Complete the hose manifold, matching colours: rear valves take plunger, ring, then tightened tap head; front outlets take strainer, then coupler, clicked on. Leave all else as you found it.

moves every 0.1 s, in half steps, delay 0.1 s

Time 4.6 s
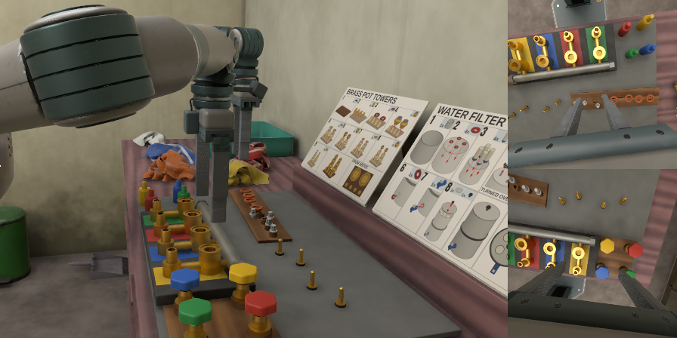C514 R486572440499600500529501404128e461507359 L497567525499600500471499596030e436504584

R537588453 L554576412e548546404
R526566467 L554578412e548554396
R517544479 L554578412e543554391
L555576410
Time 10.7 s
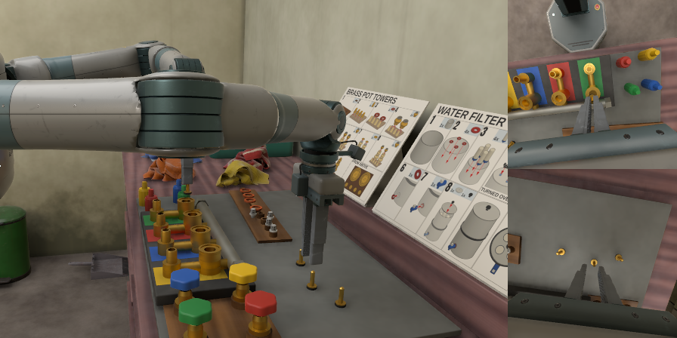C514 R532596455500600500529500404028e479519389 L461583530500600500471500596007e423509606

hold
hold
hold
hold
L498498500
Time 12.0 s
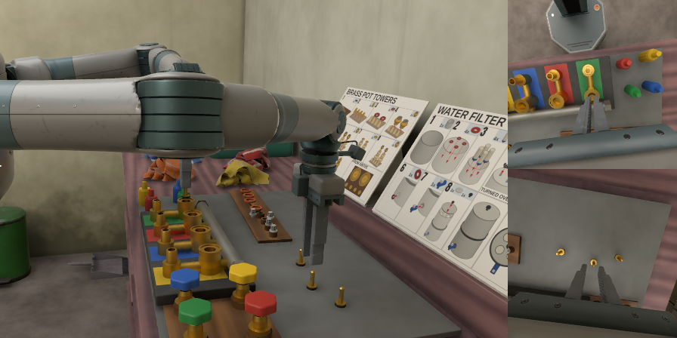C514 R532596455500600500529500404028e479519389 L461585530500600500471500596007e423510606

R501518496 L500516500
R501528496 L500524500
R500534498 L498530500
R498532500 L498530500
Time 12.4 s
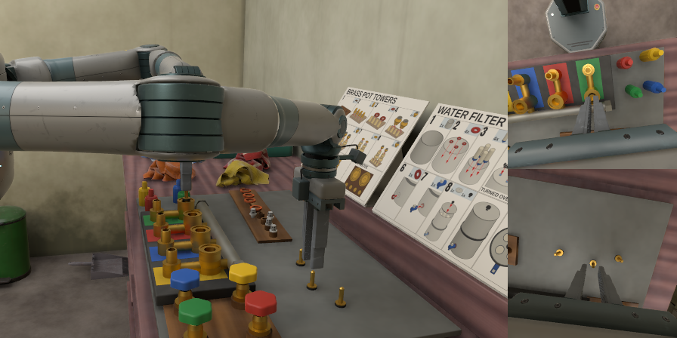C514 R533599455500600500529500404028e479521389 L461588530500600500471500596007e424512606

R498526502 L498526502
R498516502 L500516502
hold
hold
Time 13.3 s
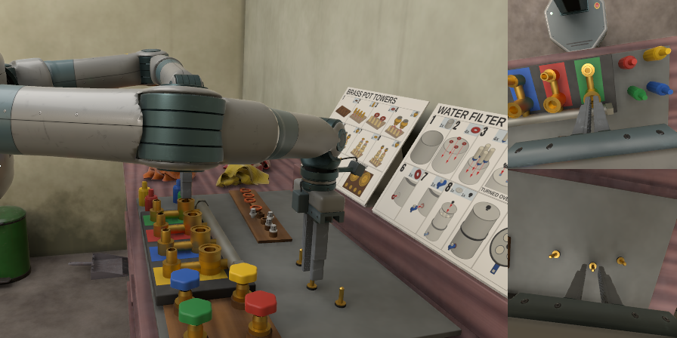C514 R533604455500600500529500404022e479523390 L461591530500600500471500596009e424514606

hold
L498498502
R496486501 L498490502500500500500
R496468501 L500478502
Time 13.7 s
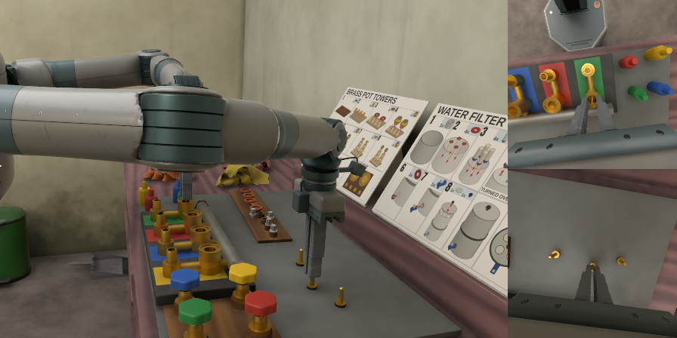C514 R533604454500600500529500404007e479523389 L461592530500600500471500596020e424515606

R485444503 L509466506500494500500
R467426503 L525460516500486500500
R439418505e487454475 L549466529500474500500e496480499
R410420507 L576480544500462500500
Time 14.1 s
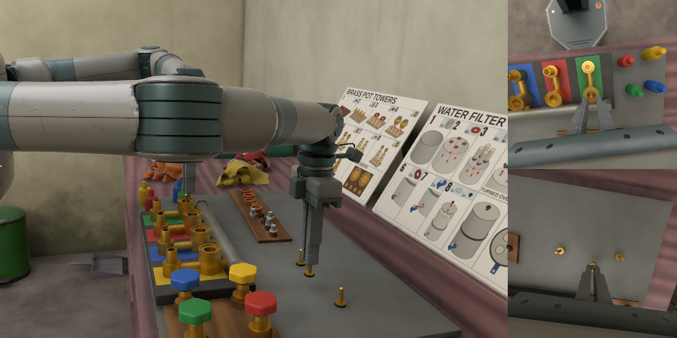C514 R529594455501600500529500404007e478518387 L465587532500600500465500594020e423512606

R390428506 L597496554500452500529
R375436507 L607510561500446500500
R371448508 L613522564500444498500
R367458507 L612530566500442498500
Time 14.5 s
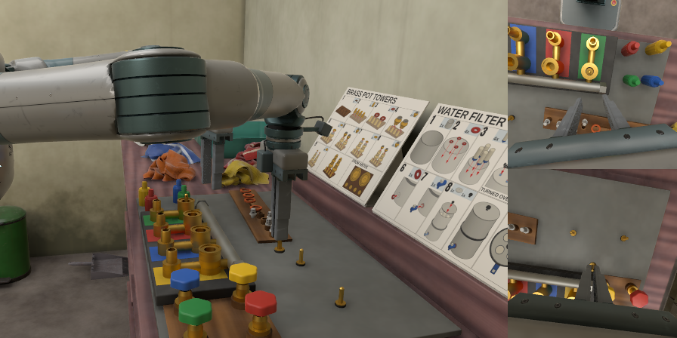C514 R511584456501600500529500404007e473511379 L481587541499600500441500581049e425513604

R369470508e482478471 L612538566500444498500e527528469
R372482506e485484476 L611542563500444498500
R386496507e491492486 L598544557502452498500
R407512506e496502491 L578546546503460497500
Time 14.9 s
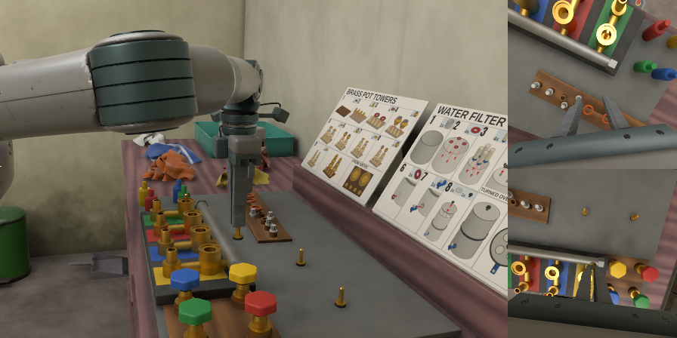C514 R492580457501600500529499404007e471508374 L499593551499600499419499559049e429517600

R436522504e500510498 L554542533503472497500
R460526503e502512498 L531536519
R479522502 L512524509500492498500
R489514502 L503512503
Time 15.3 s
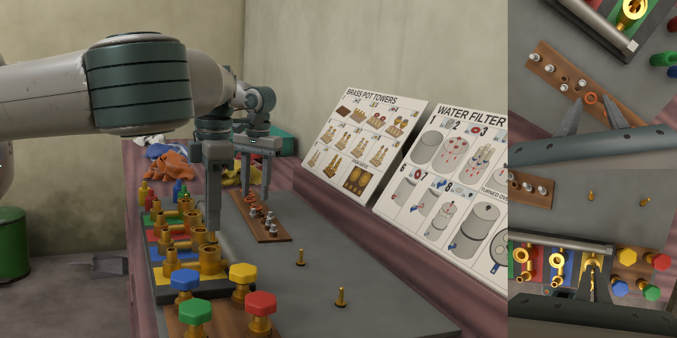C514 R484584457500600500529500404007e470509373 L506600555499600500413499549049e432521596

L500504502
hold
hold
hold
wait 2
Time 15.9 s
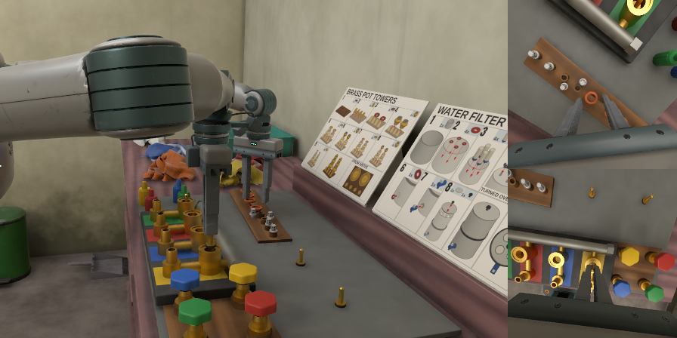C514 R483585457500600500529500404007e470510373 L506600555500600500413500549049e432521596

L496498501
hold
hold
L498498502
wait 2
R498500500 L500500500
R497504497 L500504500
R497512497 L500512498
R497520497 L500520498
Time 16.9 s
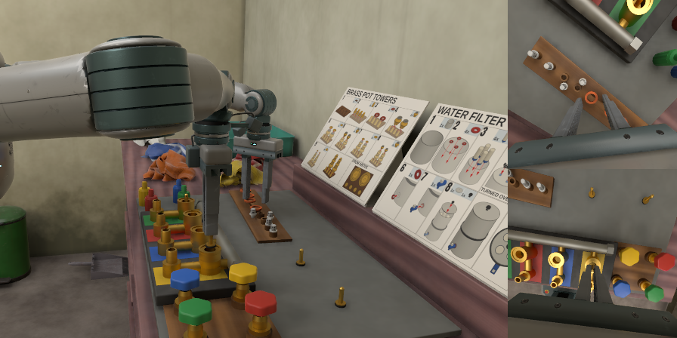C514 R483585457500600500529500404007e470510373 L506601555500600500413500548049e432522596

R496524499 L500524498
R498524500 L500524500
R498518502 L498518500
R498512502 L498510500
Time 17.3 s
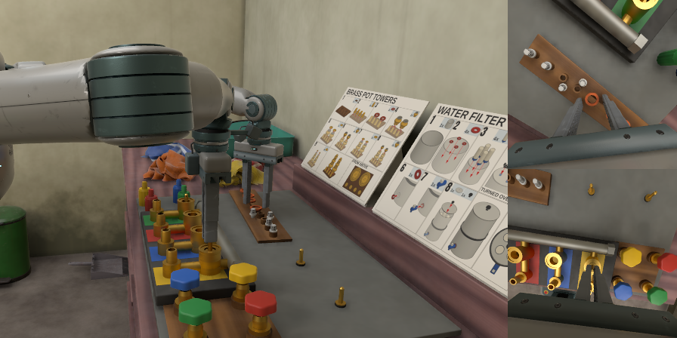C514 R483589456500600500529500404007e471513373 L507605555500600500413500548049e432524596

hold
hold
hold
hold
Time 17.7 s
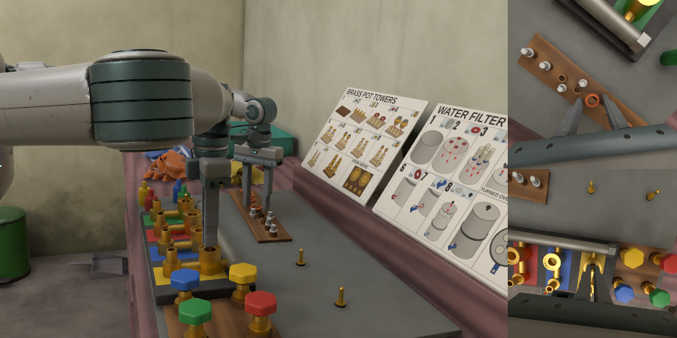C514 R483591456500600500529500404007e471513373 L507606555500600500413500549049e432525596

R498498500500500500513 L498500502500500500481
hold
hold
hold
R502488500 L496490499
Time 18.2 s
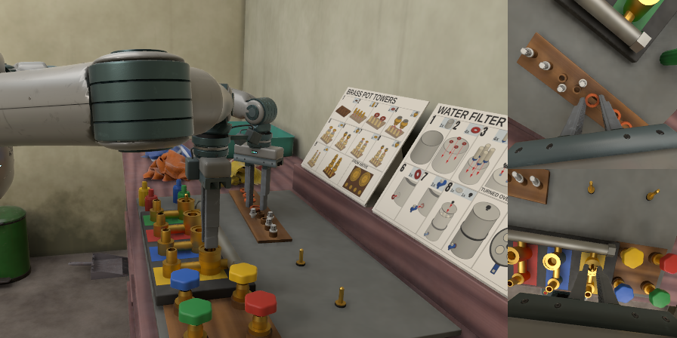C514 R483591456500600500529500404020e471513373 L507606555500600500413500549033e432525596

R511468498500502500500 L496476499500500500496
R533456491500504500500 L495460487
R564456481500506500500 L489450467
R594468472500510500500e498490500 L481448436
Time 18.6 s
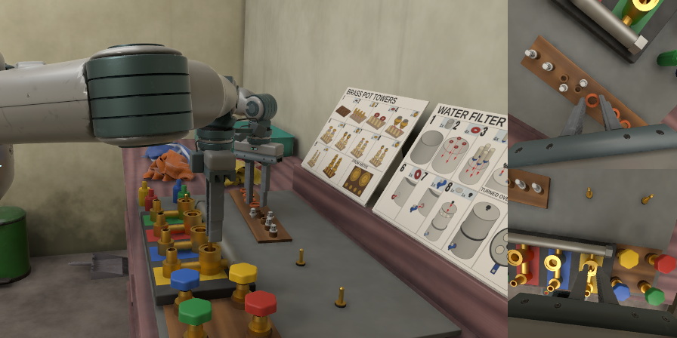C514 R488586455500600500527500404020e470511372 L506601553500600500413500549033e432522595

R618482465500512500500 L474448406
R632496460500514500508 L469452382e525470450
R639508457500514498500 L465452369e527468442
R641518455498514498500 L462454365e528472437
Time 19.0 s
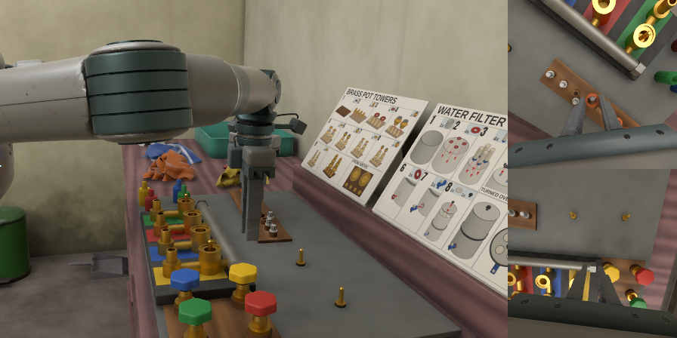C514 R508584450499600501521501402028e471512373 L502594537500600501413500548033e436517589

R641526455498514498500 L461456362e530474429
R641534457498514498500 L461458362e529476424
R638538459498514498500 L461462362e528474418
R621542463499512496500 L461464362
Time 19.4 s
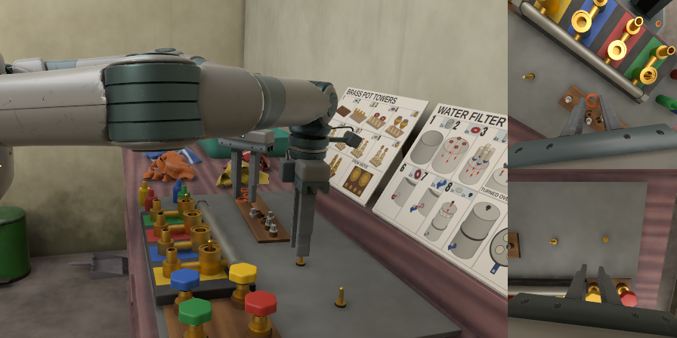C514 R531589443498600500513501401028e474515380 L497587515500600501413500548033e440512578

R597542470499510496500 L463466363498500500500
R566540480 L461470362
R537532490 L461474362
R517524496 L461478362
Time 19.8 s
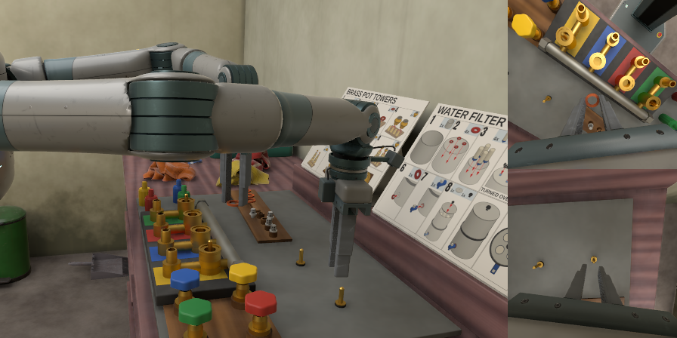C514 R544596439499600500509500400028e477519386 L492583492500600500413500549033e445509563

L461484362e516490389
L462492365
L464502367
L467510382
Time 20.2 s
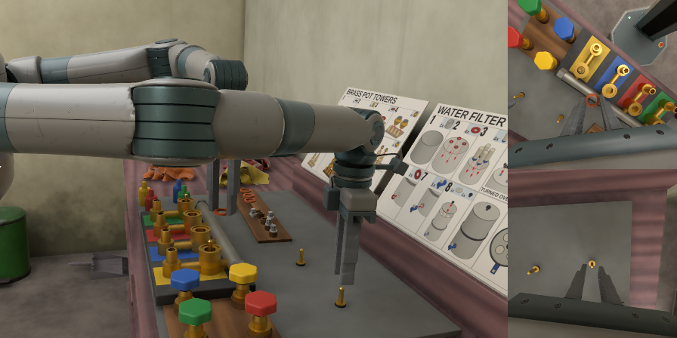C514 R545597439500600500509500400028e478520386 L487581470500600500413500548033e447508546

L472520406
L479526436
L487528464
L493522484
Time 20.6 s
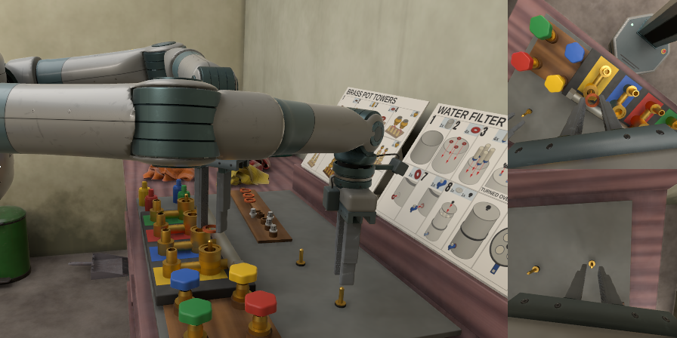C514 R545598439500600500509500400028e478520387 L483585457500600500413500549033e448510535

hold
hold
hold
hold
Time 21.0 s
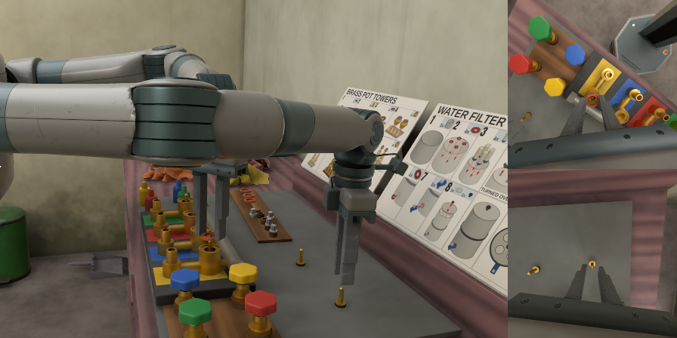C514 R545597439500600500509500400028e478520387 L483587457500600500413500548033e448512534

R496504501 L496502501
R495512503 L496506501
R495526503 L498514502
R496536501 L498522502
R498534502 L498526502
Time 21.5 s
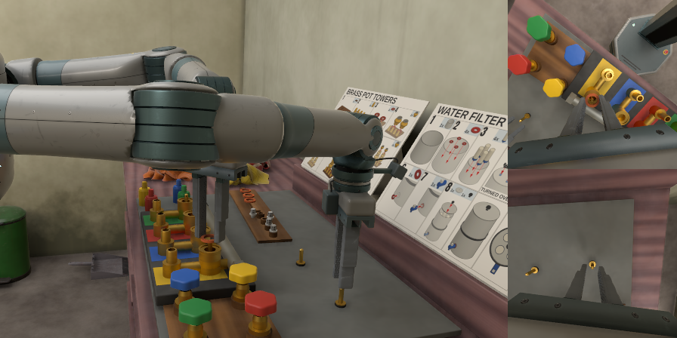C514 R544601439500600500509500400028e478522387 L483589457500600500413500548033e448513534

R498526500 L498526500
L498518500
L498512502
hold
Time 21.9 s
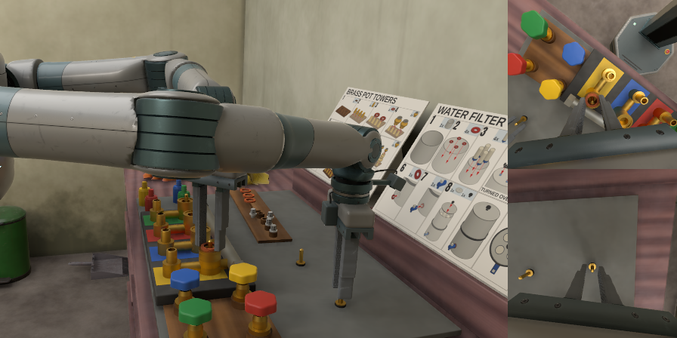C514 R545605439500600500509500400028e478524387 L483592456500600500413500548033e449515534

hold
hold
hold
hold
R498498502500500500472 L498500502500500500512
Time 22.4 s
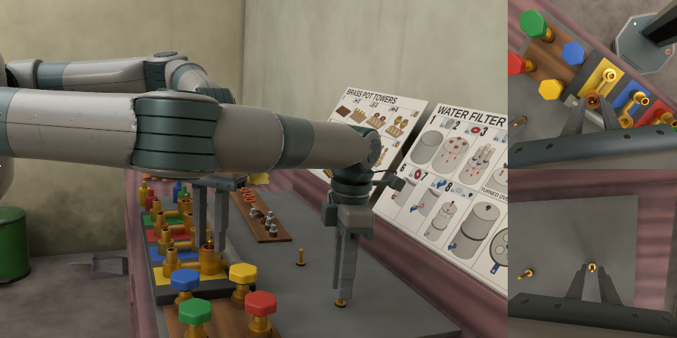C514 R545605439500600500509500400028e478524387 L483593456500600500413500549033e449515534

hold
hold
hold
L496490501
L497476503e499486496
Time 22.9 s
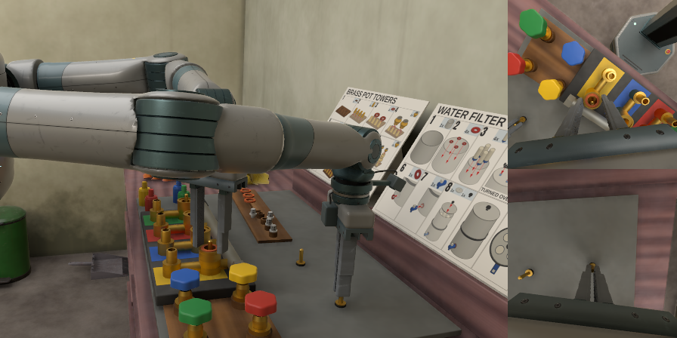C514 R545605439500600500509500400007e478524387 L483593456500600500413500549045e449516534

L498466516e498478508
L502466537
R498486502 L508472567500498500500
R495464503 L514478602500496500500
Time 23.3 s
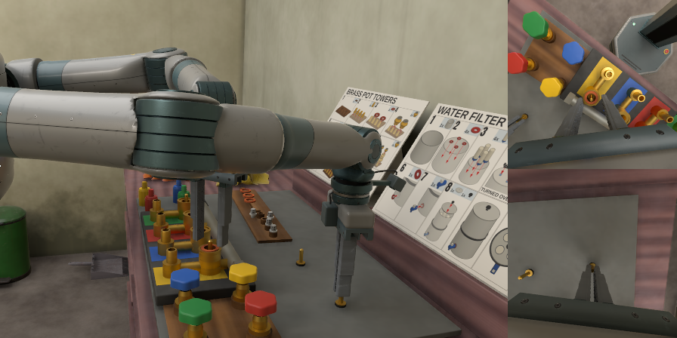C514 R545605439500600500509500400007e478524387 L484589459500600500413500549045e448512539

R487440512 L517482627500496500504
R472422526 L518486641500496500500e486490618
R449414546e498454502 L519490646500496500500
R424418565e496452501 L519494648500496500500
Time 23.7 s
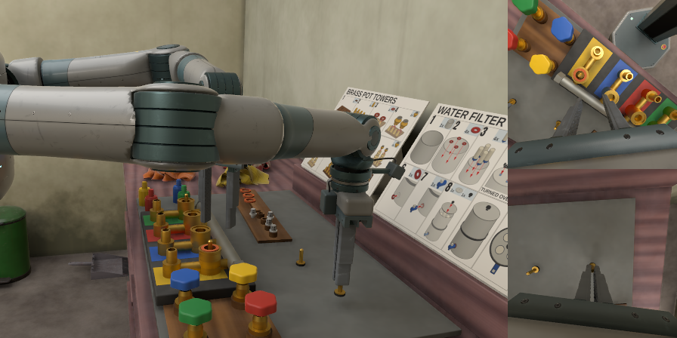C514 R542596441500600500509500400007e477519386 L487586479500600500412500547049e446510557

R406428582 L519498648500494500500
R396442590 L519502648
R393450595 L520502648502494500500
R391458597 L520504648
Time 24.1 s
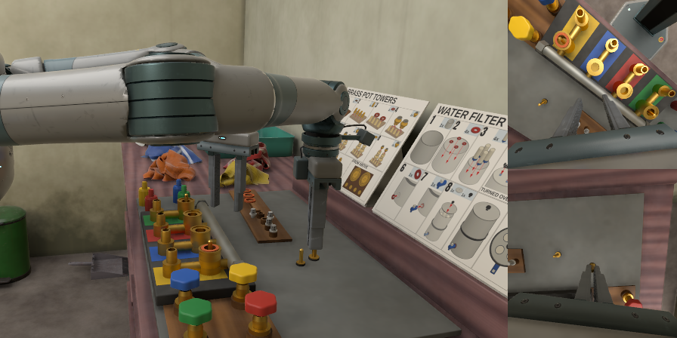C514 R528585454501600500509500400007e476512386 L490586502500600499410501544049e441511575

R389464596 L520506648502496500500e464510590
R389470596 L519508648500496500500e460510589
R389476596 L519510648500494500500
R391480597 L519512648
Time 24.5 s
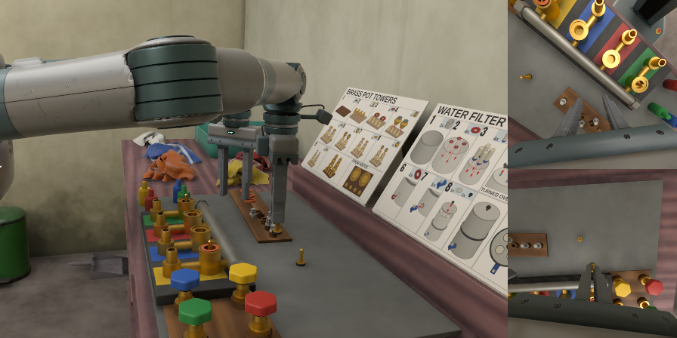C514 R511580469501600500509500400007e478508391 L493587525500600500409500542049e434512590

R391484597e514478565 L520514648502494500500
R391490597e515478573 L520514648
R391494595e514482577 L520516648500496498500
R391500595e514488585 L519520648500496498500
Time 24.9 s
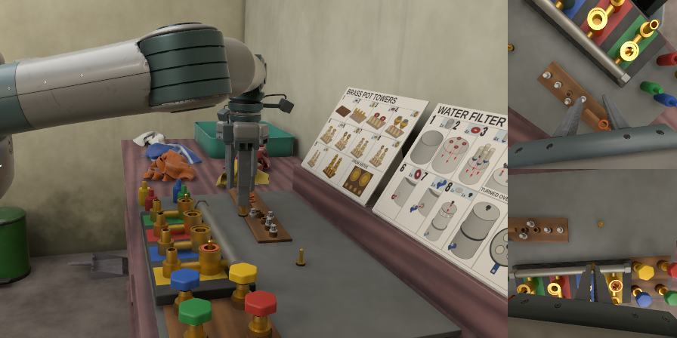C514 R494578484501600500509500400007e480504402 L496590549500600500408500540049e427515602

R391506595e513492589 L519524646500494498500
R394512591e512496595 L518528641
R407520580e509502588 L517532625502496500500
R424526565 L512534601
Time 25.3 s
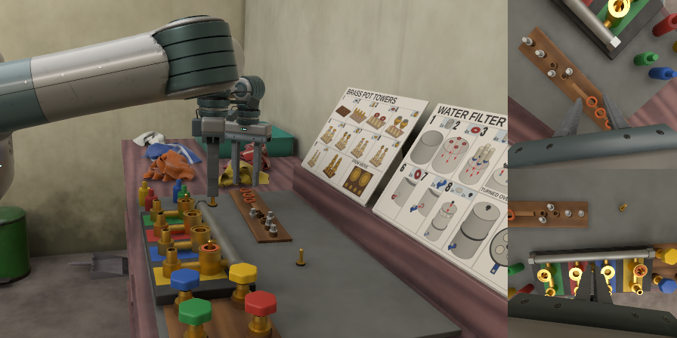C514 R477579498501600500509500400007e481502416 L499594572500600499407501537049e422518609

R447530544 L510534568502498500500
R468530524 L504530538
R484522509 L500522516
hold
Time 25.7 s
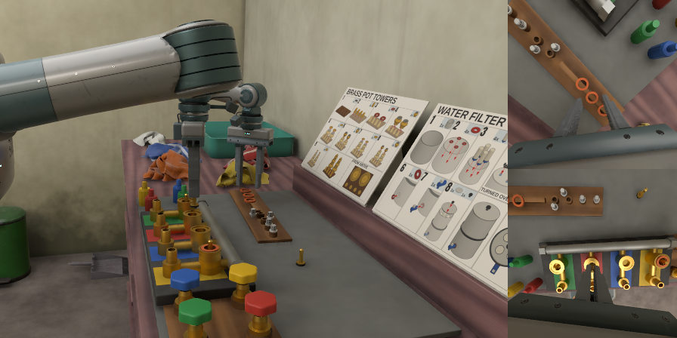C514 R469584506500600500509500400007e482504423 L501600583500600500407500536049e420522611

R498504500 L498504500
L498500498
hold
hold
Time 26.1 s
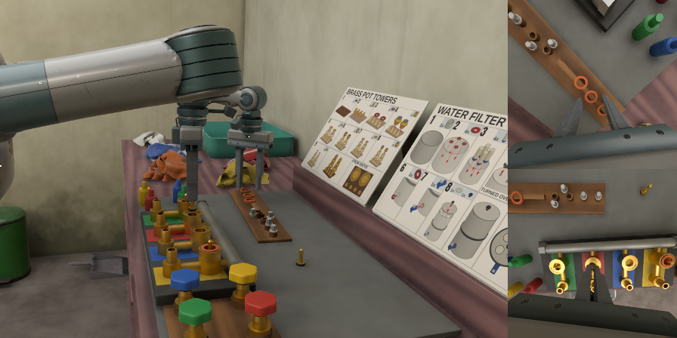C514 R468585506500600500509500400007e482505423 L501601584500600500407500536049e420522611

R498498498
hold
R499498494 L499498496
hold
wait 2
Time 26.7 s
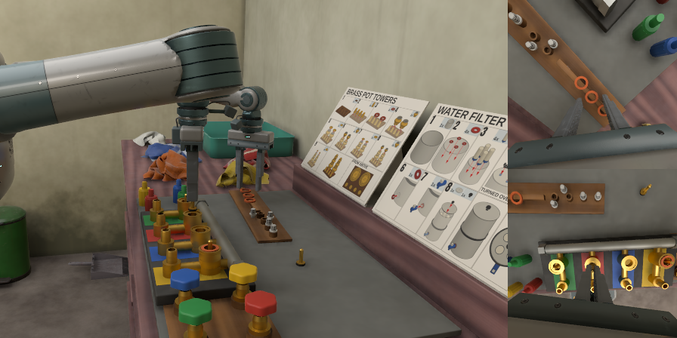C514 R469585505500600500509500400007e482505422 L501601583500600500407500536049e421522611

L498496498
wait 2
R498502498 L497502495
R498506498 L497508495
R496516499 L497520495
R496524499 L497526495
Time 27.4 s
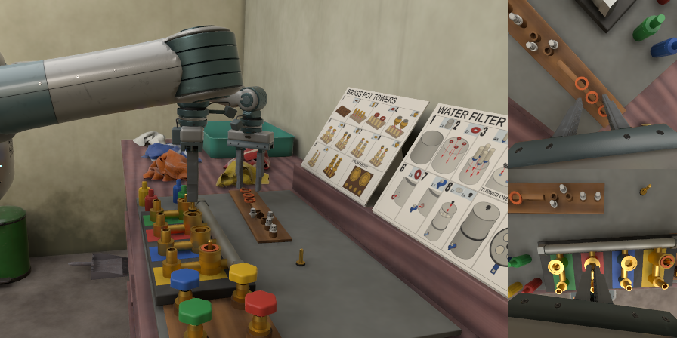C514 R469586505500600500509500400007e482505422 L501602583500600500407500536049e421523611

R496530499 L498524498
R498530498 L498518498
R498524498
R498514498
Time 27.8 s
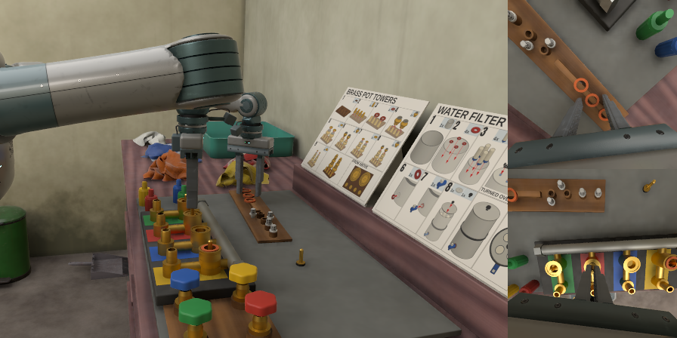C514 R468590505500600500509500400007e483509423 L501606583500600500407500536049e421525610

hold
hold
hold
R498500500500500500513 L498498500500500500481
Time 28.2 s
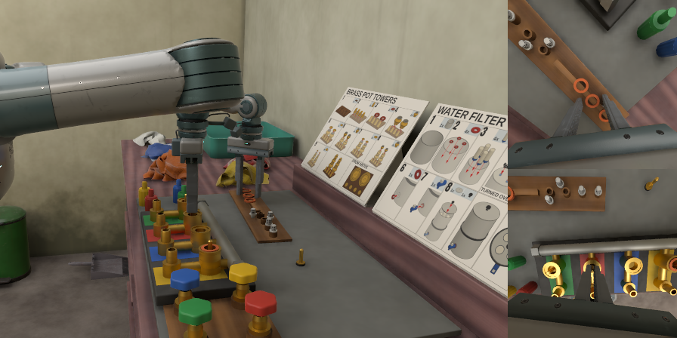C514 R468592505500600500509500400007e483509423 L501606583500600500407500536049e421525610

hold
hold
hold
R498496498 L498494498
R500482498 L497480497500500498496e503486497
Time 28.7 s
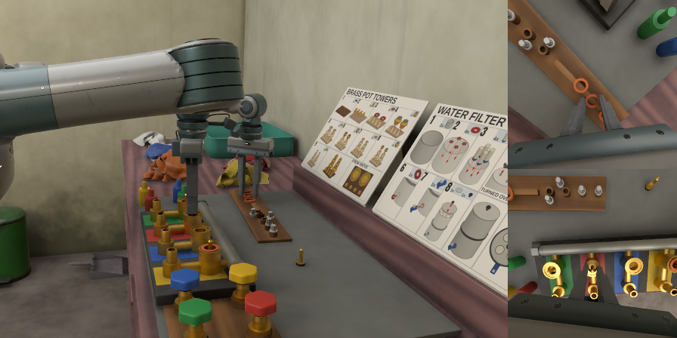C514 R468592505500600500509500400020e483509423 L501606583500600500407500536033e421525610

R505466495e497482497 L495464495
R521456488e495476485 L484450480
R542454478 L468440460
R573464465 L447440433
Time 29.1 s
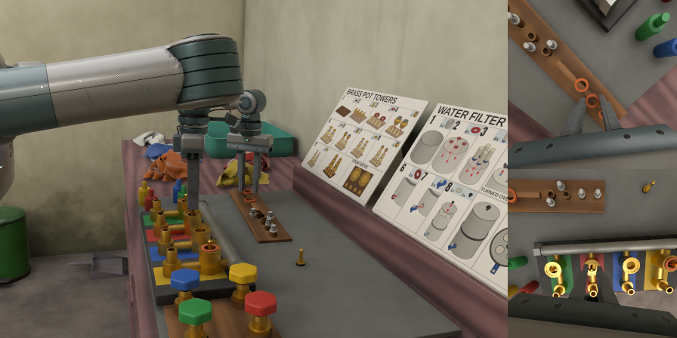C514 R470587505500600500509500400020e482506421 L500601581501600500407501536033e420520611

R600476455500500500508 L432440411
R618488446 L421442396
R626500442 L414444391
R628508440 L410448388
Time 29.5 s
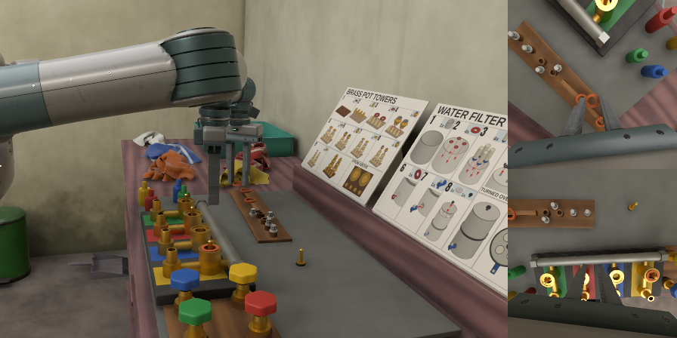C514 R486584498500600500509500400028e482507413 L490592568501600501407501536033e417514613

R630516441e501524469 L410452388
R630522441e502524482 L409460386
R630528441 L411466386e518468473
R628534440 L410478388e524474466
